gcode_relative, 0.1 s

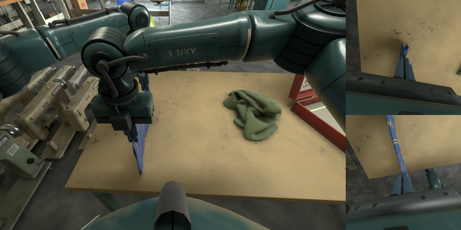R 346 96 169, 1 0 -100, -1 -100 0, 2. L 563 95 167, 1 0 -100, -2 -100 0, 2. Base. Head 0 45. Camera 111 0 480, 71 0 -71, 0 -100 0

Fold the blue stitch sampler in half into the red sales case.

T1 G91 G1 X-5.3 Y0.3 Z7.4 A0.0 B0.0 C0.0 S5.0
T2 G91 G1 X-5.2 Y-0.1 Z7.2 A0.0 B0.0 C0.0 S4.3
